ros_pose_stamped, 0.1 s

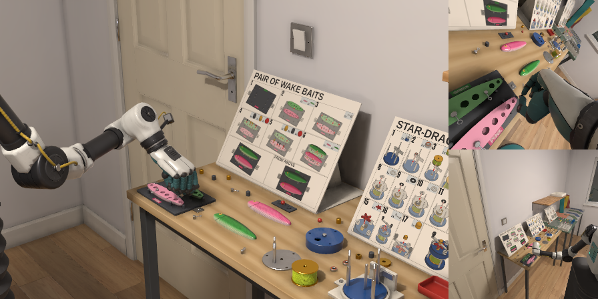R 455 -426 45, 1 0 -100, -5 -100 0, 0, tips 18 36 106, 19 54 108, 7 44 69, -10 41 61, -22 40 55. Base. Camera -961 -1260 837, 83 41 -38, 44 -90 -2
pose: {position: {x: 0.4554, y: -0.4261, z: 0.0448}, orientation: {x: -1.000, y: 0.026, z: -0.003, w: 0.002}}
gripper: {position: 0.0000}
thumb: {thumb_x: 0.0179, thumb_y: 0.0362, thumb_z: 0.1062}
index: {index_x: 0.0188, index_y: 0.0541, index_z: 0.1077}
middle: {middle_x: 0.0068, middle_y: 0.0439, middle_z: 0.0689}
ring: {ring_x: -0.0100, ring_y: 0.0414, ring_z: 0.0607}
little: {little_x: -0.0216, little_y: 0.0405, little_z: 0.0550}
base: {forward: 0.0000, left: 0.0000, turn_left: 0.000}

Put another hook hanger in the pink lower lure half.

pose: {position: {x: 0.4694, y: -0.3931, z: 0.0430}, orientation: {x: -0.994, y: 0.109, z: -0.002, w: 0.002}}
thumb: {thumb_x: 0.0174, thumb_y: 0.0381, thumb_z: 0.1049}
index: {index_x: 0.0188, index_y: 0.0523, index_z: 0.1068}
middle: {middle_x: 0.0068, middle_y: 0.0439, middle_z: 0.0688}
ring: {ring_x: -0.0101, ring_y: 0.0415, ring_z: 0.0612}
little: {little_x: -0.0212, little_y: 0.0405, little_z: 0.0550}
base: {forward: 0.0001, left: 0.0000, turn_left: 0.000}
